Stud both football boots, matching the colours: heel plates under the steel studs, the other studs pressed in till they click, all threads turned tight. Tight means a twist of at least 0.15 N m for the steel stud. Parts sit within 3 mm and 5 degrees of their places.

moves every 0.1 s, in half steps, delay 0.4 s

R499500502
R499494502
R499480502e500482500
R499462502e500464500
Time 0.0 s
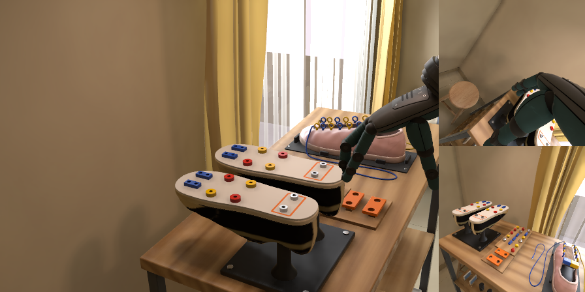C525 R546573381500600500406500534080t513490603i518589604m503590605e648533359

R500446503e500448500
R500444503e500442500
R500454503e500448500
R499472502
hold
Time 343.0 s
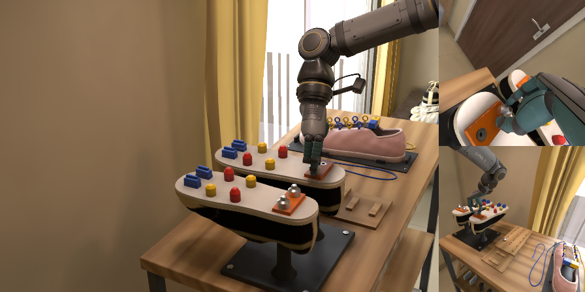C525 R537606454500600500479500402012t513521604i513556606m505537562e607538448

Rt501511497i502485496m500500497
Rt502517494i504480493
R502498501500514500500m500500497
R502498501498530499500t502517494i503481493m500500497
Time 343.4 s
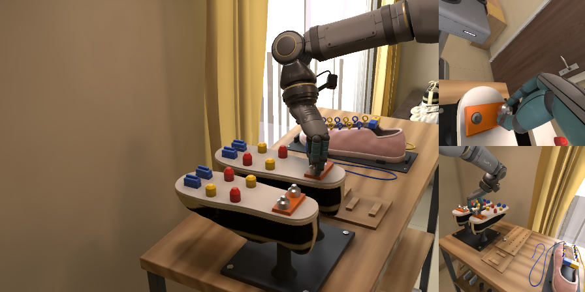C525 R537606455500600500517500402010t513524604i512555605m505537562e600545451

R502498501498556499500t501515495i501483493
R502498501500578500500t502517495i501481493m500500497
R500498500500606500500t503515495i502483494
R499498502500628500500t503517494i502481493m500500497
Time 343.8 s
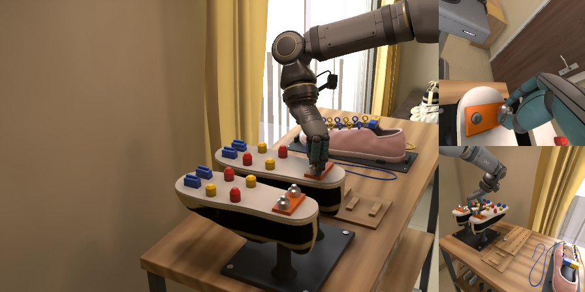C525 R537606454500600500515500401007t513525604i515553605m506537559e601544451

R501498503500644500500
R501498503500650500500t503518494m500500498
R503498504500652500500i503482493m500501498
R503498504500650500500
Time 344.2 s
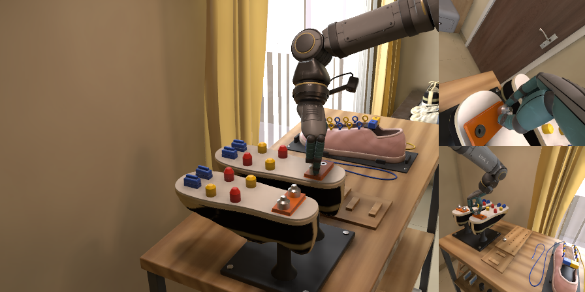C525 R537606454500600500473500404007t512525604i514553605m506537556e607538449

R503498504502632501500
R503498504502612501500
R503498504502594501500
R503498504502584501500
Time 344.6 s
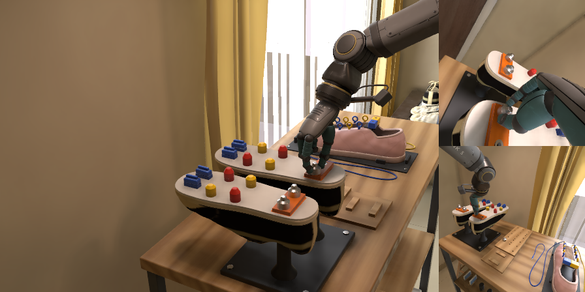C525 R537606454501600500412501453007t513525604i513553605m506537553e619528438

R502498501500580500500
R502500501500578500500t501515495
R502498501500576500500
R502500501503584499500
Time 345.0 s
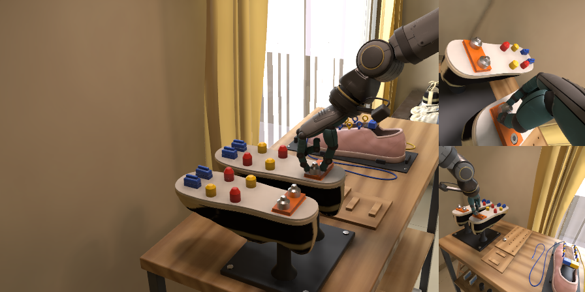C525 R537606454501600500401501513007t514527604i512554605m506538553e627524427

R501500503503604499500
R503498504504624500500
R502498505504640500500
R503498504505648498500
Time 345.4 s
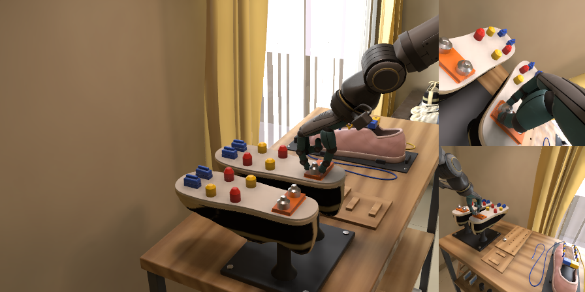C525 R537606454501600498415501553007t514527604i512555605m506538553e628523424

R503498504504652497500
R503498504504654497500
R504500502502652496500
R502500501501640498500t499511497i502487496
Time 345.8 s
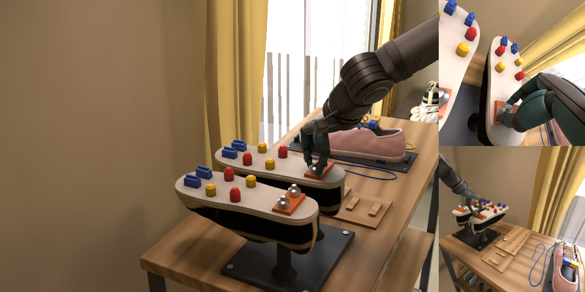C525 R537606454500600498464502593007t515526604i513554605m506538553e621524423

R503500499501604498500t500503499i500498499
R503498499501550498500t501500500i500501500
R503498499501474498500t501499500i500502500
R502498501500410500500t501499500i500502500
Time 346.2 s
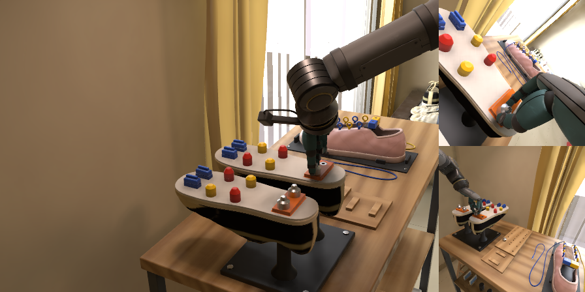C525 R537606455500600499545501590008t515525604i513553605m506538553e604532424

R502498501500368500500t500498500i500503500
R502498501500352500500t500496500i500504500
R502498501500348500500
R502500501500348500500t499498500m500499502
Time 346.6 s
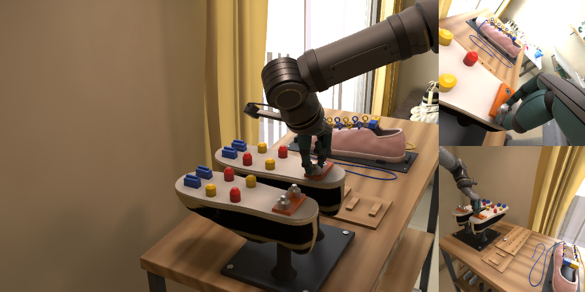C525 R537606454500600500565500576011t515523605i513555605m506538553e596538425

R503500499499348502500m500499505
R501500498499354502500t498500500
R501498498499374502500m500500505
R499496502501396503500m500500505
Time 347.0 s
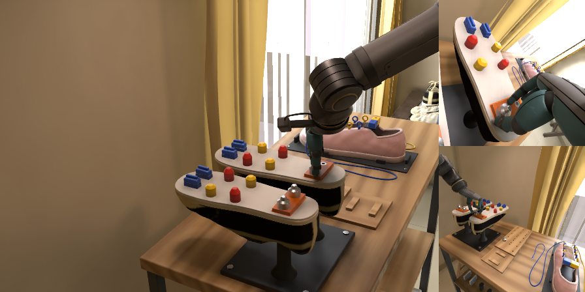C525 R537606455501600500493500600016t515520605i513559605m506538553e611528424

R498496504501414503500
R499496506501422503500
R499498506502422501500
R500498504502422501500
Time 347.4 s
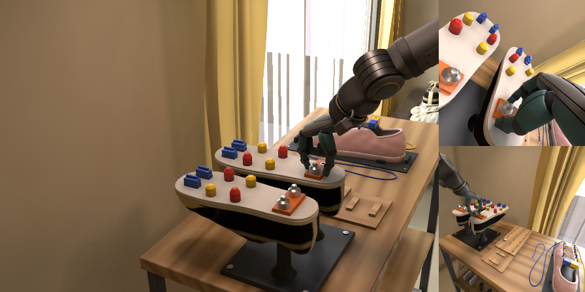C525 R537607454501600499426502567016t513519605i513560605m506537558e625524423

R498500504500420500500m500500501
R497498501499414502500
R496498500499392502500
R496496500498370504500
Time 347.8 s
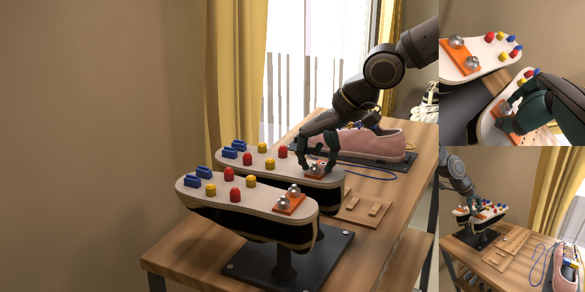C525 R538606454501600500405501530016t513519605i513560605m506537561e628523424

R497498501498354504500
R499498502496348503500
R501500503497346501500
R501500503498346499500t500504500i500496500
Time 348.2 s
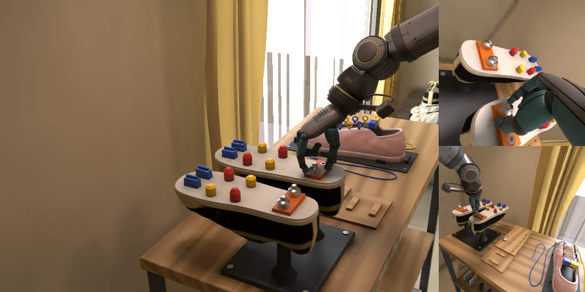C525 R537606454502600500402502482016t513519605i513560605m506536562e625524429

R501500503500346500500t500505500i500495500
R501500503500362500500t500505500i500495500
R504500502498402499500t499505500i500495500
Rt499500500i500497500
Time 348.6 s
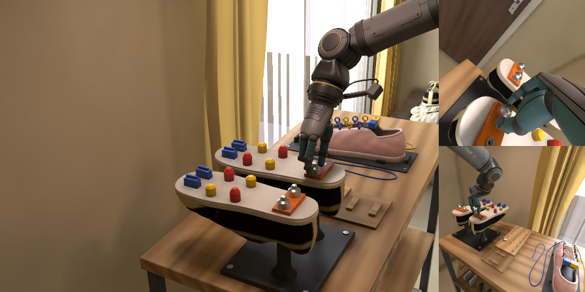C525 R537606454500600500446500416016t513519605i513560605m506536562e615531442

Rt500505498i501494498
Rt501512496i502487496m500500498
Rt502519493i503482493m500500497
R499498502
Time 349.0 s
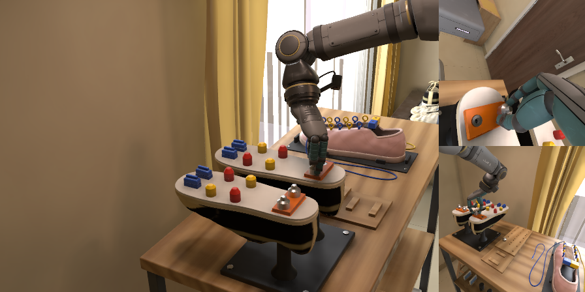C525 R537606454500600500513500401009t513524605i512555606m506536562e602543450

R499498502502512501500t501519493i503482493m500500497
R499498502502526501500m500500497
R500498500501550503500i503481492
R499498502499572502500t502523491i504477490m500500497
R499498502499600502500t503527488i505473487
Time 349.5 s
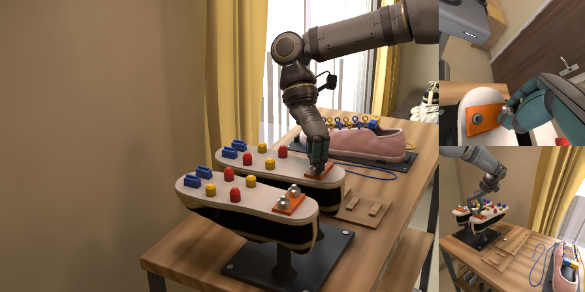C525 R537606454501600500518500402007t513525604i513553605m506537560e600545451

R499498502500624500500t504531485i506470484m500500497
R499498502500640500500t503528487i503473486
R499498502500648500500t502523491i502478490m500500498
R500498504500630500500t503527488i504474487m500501498
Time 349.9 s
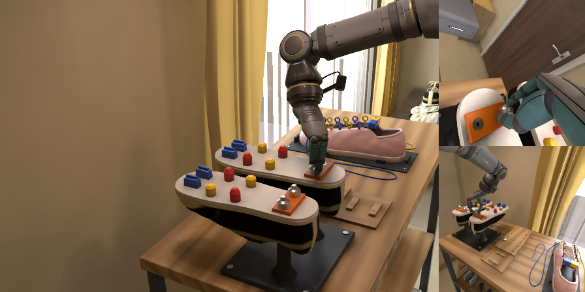C525 R537606454500600500497500400007t513526604i513553605m506537557e604541450

R500498504500602500500t504531485i503470484
R500498504500574500500t507535481i503467480
R499498506502560501500t508538478i506464477
R499498506502554501500t508538477i506464476
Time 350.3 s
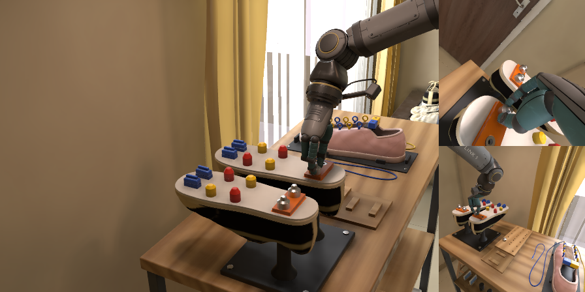C525 R537606454500600500434500425006t513526604i515553605m506537554e616530442

R499498506502552501500t508538477
R501498507500552500500
R501498507500552500500
R501498507500552500500
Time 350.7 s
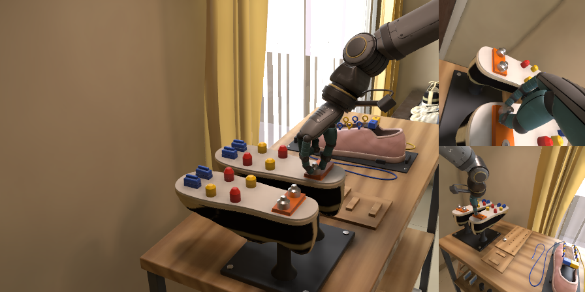C525 R537606454500600500406500466006t511527604i514552605m506538552e622525433

R501498507502552501500
R501498507502552501500
R501498507502552501500t510537477i507464476
R501496507500546500500
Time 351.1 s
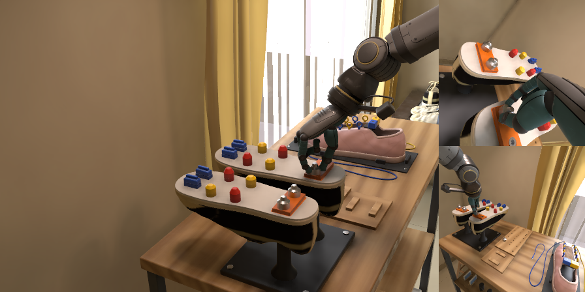C525 R537607454500600499400500494005t512527603i514553605m506538552e626524428

R502498508500536500500
R501500503500498500500
hold
hold
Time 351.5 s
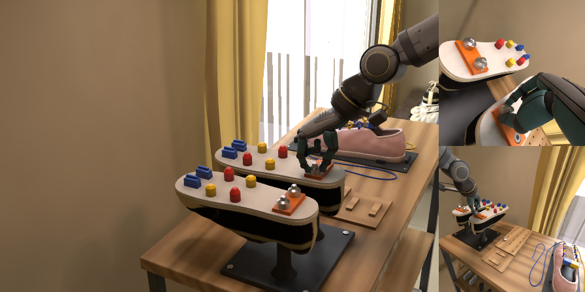C525 R537607453500600500402500522005t511527603i515553605m506538552e627523425

hold
hold
R503500504501514498500
R503500504501528498500
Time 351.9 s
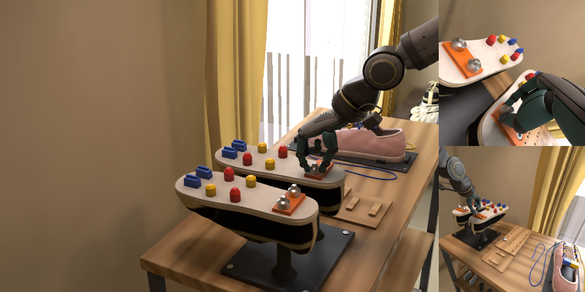C525 R537607453499600499405499531005t512527603i514553605m506538552e628523424

R503498504501528498500
hold
hold
R502500505501504498500
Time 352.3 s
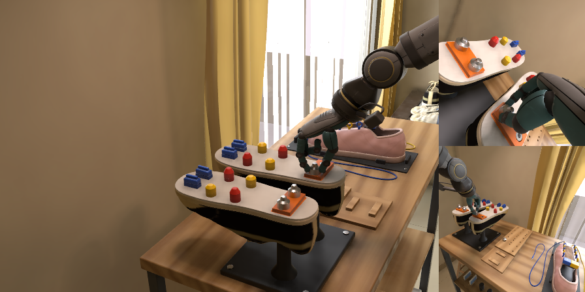C525 R537607453499600499404499529005t512527603i514553605m506538552e628523425

Rt512537477i507464477
hold
hold
hold
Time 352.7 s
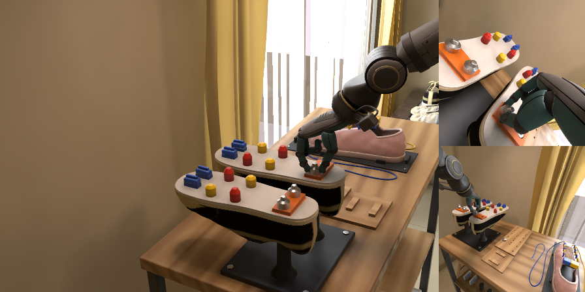C525 R537607453499600499409499540005t510527603i514553605m506538552e628523424

R503500504499512497500
R503500504499524497500
R503498504501526498500t513537477i507464477
hold
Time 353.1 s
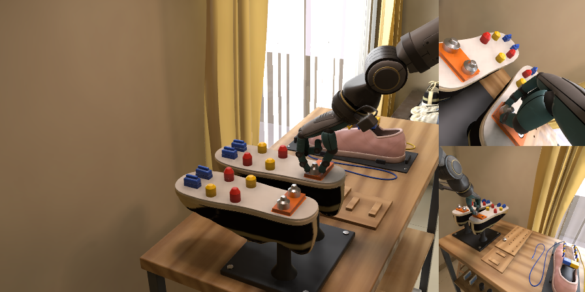C525 R537607453499600499409499541005t511527603i514552605m506538552e628523424

hold
hold
hold
hold
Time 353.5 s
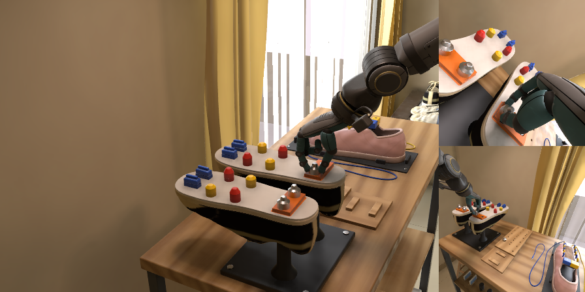C525 R536607453499600499414500550005t511527603i514553605m506538552e628523423

R513500509500494496500t498501500i503483492
R518496509503490495500t491473514i500507502
R518496509503488495500t491471515i500508502
R515498510502488496500t491475510i500506501
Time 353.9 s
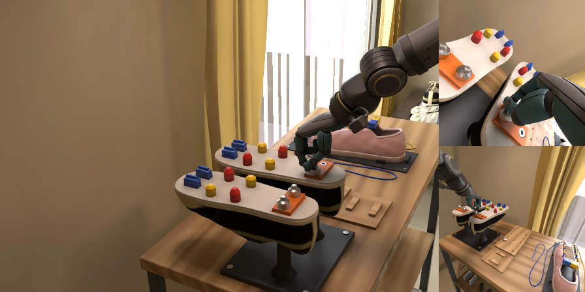C525 R535607453498600499415499552000t523553591i514547603m506538552e627523423

R510502507500472496500t494483505i500503500
R508506506500452496500t494484505i500503500
R508506506500434496500t492475506i500506501m500499504
R508506506501420498500t490469507m500499505
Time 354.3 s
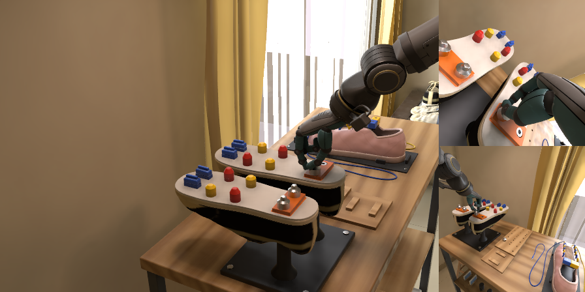C525 R536606454499600500412499548000t521542598i514553605m506538552e627523423

R508506506501406498500t486465507i499502500
R508508506500402500500t485462506i499500500m499500505
R501506507499424502500t487474503i499500500m499500505
Rt500501501
